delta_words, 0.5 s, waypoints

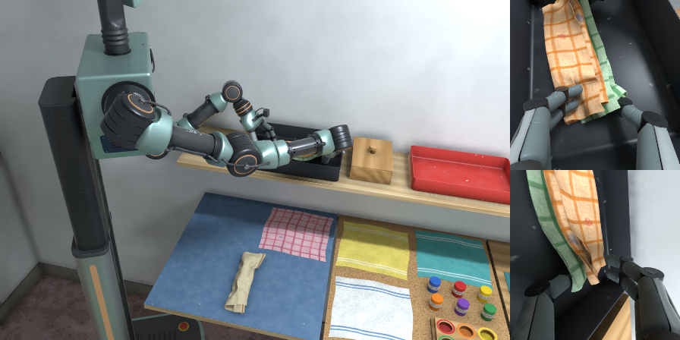R 265 822 1342, 1 63 78, 21 -76 61, 31, tips 0 -25 146, 12 24 147, -12 24 147. L 67 840 1375, 56 81 -20, -44 9 -89, 39, tips 0 27 145, 12 -26 146, -12 -31 145. Base. Camera 1975, 1 56 83, 100 -2 0

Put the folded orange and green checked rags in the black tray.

R right 3 down 1 near 15 tipnear 4 cw 1 tipleft 1 open 3t500499500i500501500m500501500 L left 1 near 5 tipnear 2 ccw 1 tipleft 1 open 17t500508500i500492500m500491501 B500500500
